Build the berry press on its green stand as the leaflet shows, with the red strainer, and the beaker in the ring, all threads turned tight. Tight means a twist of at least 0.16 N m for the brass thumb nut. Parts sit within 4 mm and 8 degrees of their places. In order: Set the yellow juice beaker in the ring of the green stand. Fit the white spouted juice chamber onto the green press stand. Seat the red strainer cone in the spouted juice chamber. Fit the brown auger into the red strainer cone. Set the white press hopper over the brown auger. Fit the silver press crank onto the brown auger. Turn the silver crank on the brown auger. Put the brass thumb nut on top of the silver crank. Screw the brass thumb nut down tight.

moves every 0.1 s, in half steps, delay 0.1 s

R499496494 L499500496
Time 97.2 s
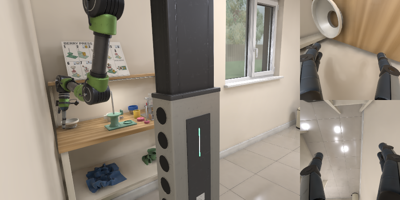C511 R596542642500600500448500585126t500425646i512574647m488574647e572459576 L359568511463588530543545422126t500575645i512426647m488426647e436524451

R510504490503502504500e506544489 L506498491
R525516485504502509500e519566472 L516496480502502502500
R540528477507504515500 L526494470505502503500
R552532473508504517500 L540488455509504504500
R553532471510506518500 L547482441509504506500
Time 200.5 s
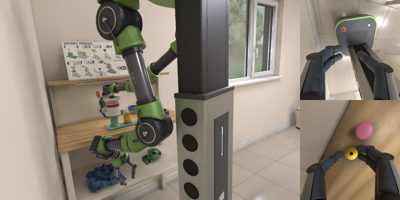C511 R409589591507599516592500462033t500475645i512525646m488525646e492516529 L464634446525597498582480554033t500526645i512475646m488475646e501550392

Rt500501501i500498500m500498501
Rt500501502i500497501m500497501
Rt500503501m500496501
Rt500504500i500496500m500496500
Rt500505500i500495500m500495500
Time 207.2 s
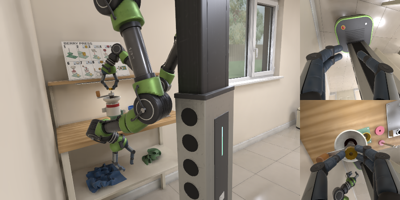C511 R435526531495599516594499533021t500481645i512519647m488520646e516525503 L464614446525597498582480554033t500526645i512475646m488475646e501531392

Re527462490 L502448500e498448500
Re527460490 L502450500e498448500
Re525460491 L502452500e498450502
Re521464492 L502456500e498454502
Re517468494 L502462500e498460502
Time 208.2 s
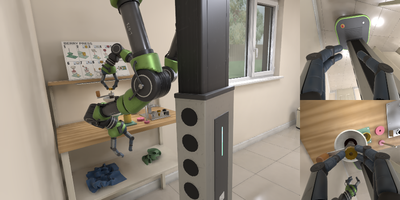C511 R435526531495599516594500533021t500481645i512519647m488520646e525511499 L464596446525597498582480554033t500526645i512475646m488475646e501513392

Rt500505499
hold
hold
R502500500498500498500
R502502500
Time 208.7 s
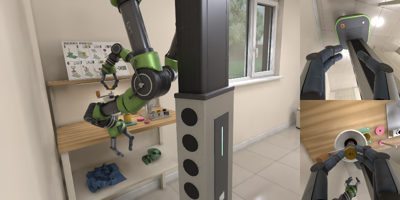C511 R435526531495599516594500533021t500481645i512519646m488520646e525511499 L464595446525597498582480554033t500526645i512475646m488475646e501512392

R502508500498500498500
R502514500
R504518499
R504518499 L502498500
R502512498
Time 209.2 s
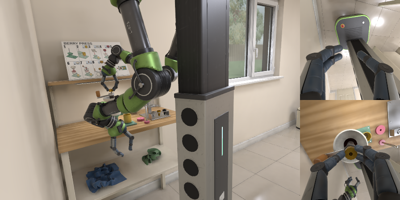C511 R435528531496599515594499533021t500481645i512519646m488520646e526511499 L464595446525597498582480554033t500526645i512475646m488475646e501512392

hold
hold
hold
R502500500498524500500t500511496i500490497m500491497
R502500500500550500500t500518492i500485494m500485495
R500498500500568500500t500521490i500483493m500483493
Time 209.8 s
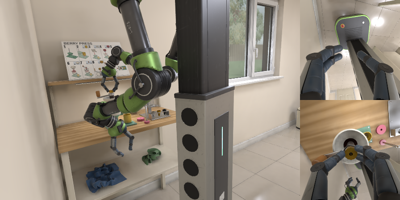C511 R435530531496599515595499530021t500481645i512518646m488519646e526511499 L464595446525597498582480554033t500526645i512475646m488475646e501512392

R500498500500568500500t500516494i500487496m500488496
R502498500500548502500t500505499i500496499m500496499
R502498500500526502500t500498500i500501500m500501500
Rt500497500i500502500m500502500
Rt500496500i500503500m500503500
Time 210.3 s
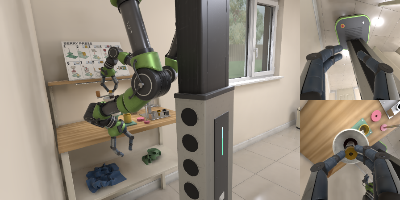C511 R435530531502599515599499490021t500481645i512519647m488520646e526511497 L464595446525597498582480554033t500526645i512475646m488475646e501512392

Ri500503500m500503500
hold
Rt500498500i500502500m500501500
hold
R504498497502494500500
R505500497504480501500
R505500497504442501500
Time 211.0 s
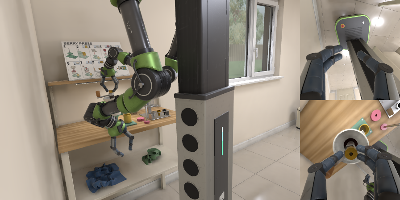C511 R435530531502599515599500490030t500476645i512523647m488523646e526511497 L464595446525597498582480554033t500526645i512475646m488475646e501512392

R505500497502404502500
R506498499500376502500
R506498501500366502500
R504498501498362502500
R502498502498368500500
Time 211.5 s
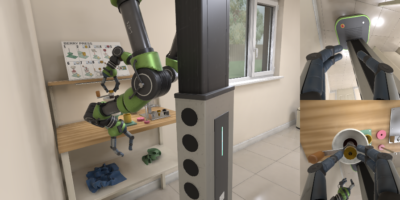C511 R435530530491598515584499554030t500476645i512523647m488523646e527511500 L464595446525597498582480554033t500526645i512475646m488475646e501512392

R502498500498400500500
R502496500498440500500t500504500i500496500m500496500
R504498499498478500500t500503499i500498499m500498499
R504498497498510498500t500509497i500493498m500493498
R504498497500554498500t500501500i500499500m500499500
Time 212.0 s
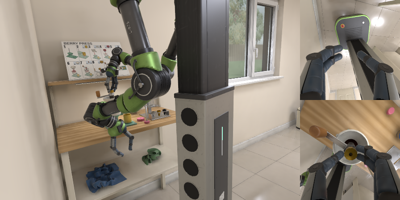C511 R435530530483598506533500594026t500478645i512521646m488521646e521508506 L464595446525597498582480554033t500526645i512475646m488475646e501512392

R502498498500596498500t500504499i500496499m500496499
R500498498500624500500t500508498i500494499m500494499
R500498498500636502500t500511497i500492498m500492498
R500498498502638502500i500492498
R498498498502632502500i500493498m500494499
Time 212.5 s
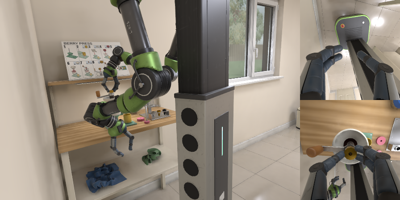C511 R435530530492599514584499554021t500480644i512519646m488518646e526511500 L464595446525597498582480554033t500526645i512475646m488475646e501512392

R498498498503598504500t500508497i500494498m500496499
R500498498503560504500t500506498i500496499m500497499
R502498500502522502500t500501499i500498499m500498499
R504498499500492500500t500499500i500500499m500500499
R504500499500446500500t500498500i500502500m500501500
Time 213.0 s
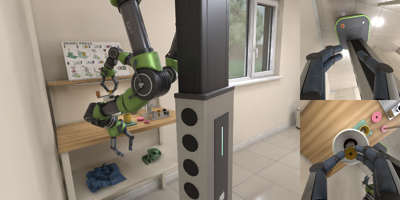C511 R435530530501599517600500491022t500480644i512519646m488519646e526511496 L464595446525597498582480554033t500526645i512475646m488475646e501512392

R506500499500404500500t500498500m500502500
R506498499500376500500
R506498501498364502500t500499500
R504498501498362502500
R502498502498368502500i500501500m500501500
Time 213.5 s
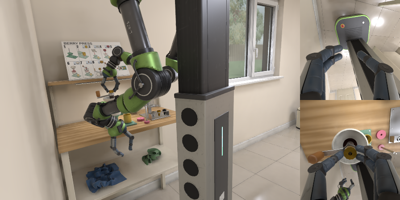C511 R435530530492599515584499554026t500477645i512521646m488521646e527511500 L464595446525597498582480554033t500526645i512475646m488475646e501512392

R502496500498400500500i500502500
R502496500498440500500t500502501i500498501m500498501
R504498497498478498500t500501500i500498500m500499500
R504498497498508500500t500507498i500493498m500494499
R502498498500554498500t500501500i500498500m500499500
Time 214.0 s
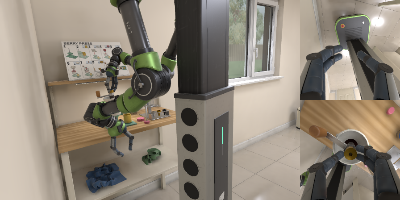C511 R435530530484598506533500594025t500478645i512521647m488521646e521508506 L464595446525597498582480554033t500526645i512475646m488475646e501512392

R502500498500596500500t500505499i500495499m500495499
R499498496500626500500t500508497i500493498m500493498
R499498496500636502500t500508497i500494498m500494498
R500498498500638502500t500508498
R500498498502632502500t500506499
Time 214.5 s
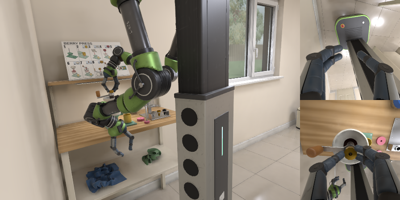C511 R435530530492599514584499554021t500480644i512518646m488518646e526511500 L464595446525597498582480554033t500526645i512475646m488475646e501512392

R500498498502600502500i500496499m500496499
R500498498503560504500
R500498498502528502500t500505498m500497499
R502498498t500504499i500496499
Ri500497499m500497499
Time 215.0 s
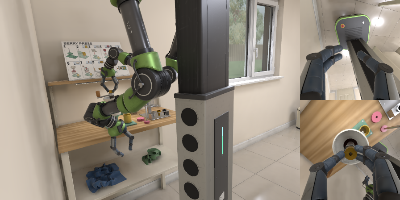C511 R435530531501599517600500490021t500480645i512519646m488519646e527511496 L464595446525597498582480554033t500526645i512475646m488475646e501512392

Rt500503499
hold
Rm500498499
R502498498500496500500t500502500i500498500m500499500
R502498498500490500500t500500501i500499500m500499500
R504498497498464500500t500498500i500501500m500501500
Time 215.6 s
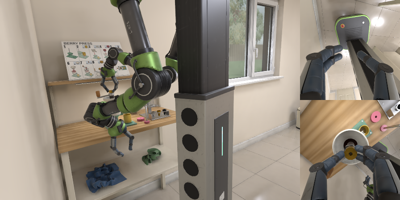C511 R435530531502598517599500490022t500480645i512519647m488519646e526511496 L464595446525597498582480554033t500526645i512475646m488475646e501512392

R506500499498422500500t500497500i500503500m500503500
R506500499500388500500
R506500501500370502500
R504498501498364502500
R502496502498362502500i500501500
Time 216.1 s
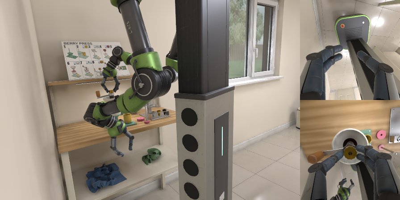C511 R435530530492598515584499554029t500476645i512522647m488522646e527511499 L464595446525597498582480554033t500526645i512475646m488475646e501512392

R502496502498382500500t500499500m500501500
R502496500498420500500
R502498500t500501500i500498499m500499500
R504498499498492500500t500507498i500494498m500495499
R504498499500532498500t500502500i500498500m500499500
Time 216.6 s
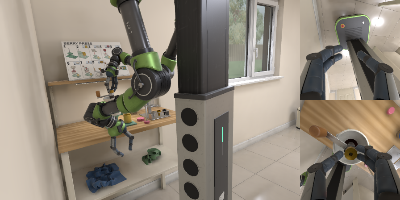C511 R435530530483598506533500594029t500476645i512522646m488523646e521508505 L464595446525597498582480554033t500526645i512475646m488475646e501512392

R502500498500576498500t500507498i500494499m500494499
R499500496500614500500t500510497i500491498m500492498
R499500496500632500500
R500498498500638502500
R500498498502638502500t500508498i500493498m500495499
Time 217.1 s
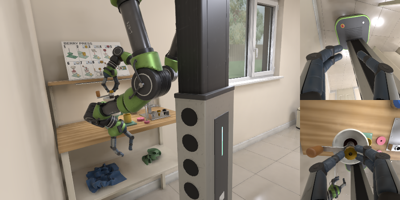C511 R435530530491599513579499562022t500480644i512519646m488519646e526510501 L464595446525597498582480554033t500526645i512475646m488475646e501512392

R500498498503616504500i500494498m500496499
R500498498503578504500t500507498
Rt500503499i500497499m500498499
R502498498500508502500t500499500i500499500m500499500
R504500497500470500500t500498500i500501500m500501500
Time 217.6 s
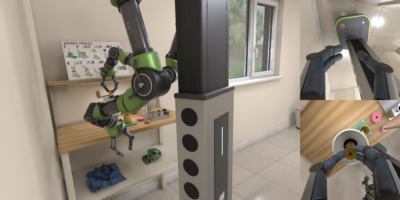C511 R435530531501599517600500492023t500479645i512519646m488519646e527511496 L464595446525597498582480554033t500526645i512475646m488475646e501512392

R504500499500424500500t500498500i500502500m500502500
R506500499500388500500
R504498501500370500500t500499500
R504498501500364502500i500501500m500501500
R504496501498362502500i500501500m500501500
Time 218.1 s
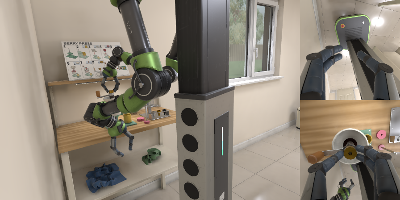C511 R435530530492599515584499554027t500477645i512521646m488521646e527511499 L464595446525597498582480554033t500526645i512475646m488475646e501512392

R504496501498382502500i500502500m500502500
R502496502498420500500t500499500
R502498500t500500501i500499500m500499500
R502498498498492498500t500506499i500494499m500494499
R502498498498530498500t500501500i500499500m500499500
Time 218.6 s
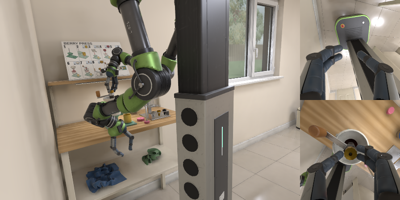C511 R435530530484598506533500594028t500476645i512522646m488522646e521508505 L464595446525597498582480554033t500526645i512475646m488475646e501512392

R502498498500576500500t500508498i500494499m500495499
R502500498500614500500t500510497i500492498m500493498
R499500496500632500500i500493498
R500498498500638502500i500494498m500493498
R500498498502638502500t500507498m500495499
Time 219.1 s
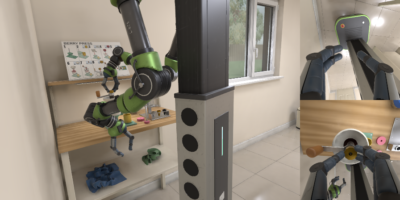C511 R435530530492599514584499554021t500480645i512518646m488519646e526510501 L464595446525597498582480554033t500526645i512475646m488475646e501512392

R500498498502616502500t500506498i500495499
R500498498503580504500i500496499m500497499
Rt500503499i500498499m500498499
R502498500502508502500t500499500i500499500m500499500
R504498499500468500500t500498500i500501500m500501500
